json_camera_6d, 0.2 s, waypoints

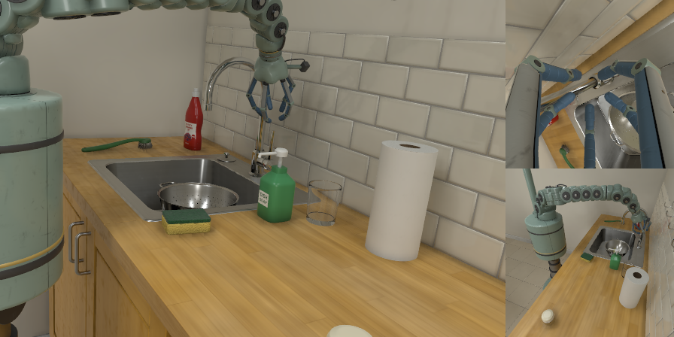R 58 -161 1387, 6 67 74, -85 42 -31, 45, tips 0 -29 191, 27 -9 191, 17 23 191, -17 23 191, -27 -9 191. Camera 571, 10 -96 -25
{"arm": {"position": [0.058, -0.161, 1.387], "rotation": [0.517, 0.609, -0.601, -0.854, 0.418, -0.310], "gripper": 0.045, "thumb": [0.000, -0.029, 0.191], "index": [0.027, -0.009, 0.191], "middle": [0.017, 0.023, 0.191], "ring": [-0.017, 0.023, 0.191], "little": [-0.027, -0.009, 0.191]}}

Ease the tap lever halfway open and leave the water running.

{"arm": {"position": [0.065, -0.146, 1.406], "rotation": [0.540, 0.609, -0.581, -0.840, 0.437, -0.322], "gripper": 0.046, "thumb": [0.000, -0.029, 0.191], "index": [0.027, -0.009, 0.191], "middle": [0.017, 0.024, 0.191], "ring": [-0.018, 0.024, 0.191], "little": [-0.028, -0.009, 0.191]}}
